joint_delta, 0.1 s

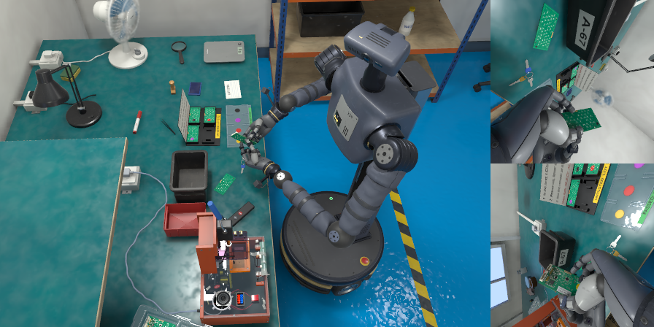R joints -36 27 0 140 13 -39 146, 405 -210 199, 78 63 0, 38 -47 -79, 30, tips 15 15 125, 15 77 125, 7 43 74, -10 40 66, -21 39 59. L joints 31 17 -78 96 145 6 56, 419 -193 196, 17 -85 51, -37 42 83, 19, tips 16 -24 124, 15 -70 126, 7 -45 62, -10 -43 56, -22 -42 51. Torso joints 737. Base. Camera 758 838 1542, -19 -56 -81, -95 32 0

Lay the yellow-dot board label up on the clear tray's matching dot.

R491463500497476517501498t500502500i500500500m500500500r500500500l501500499 L500501500501500500500484t500490498i501511498m500501501r500500500l501501501 B500500500
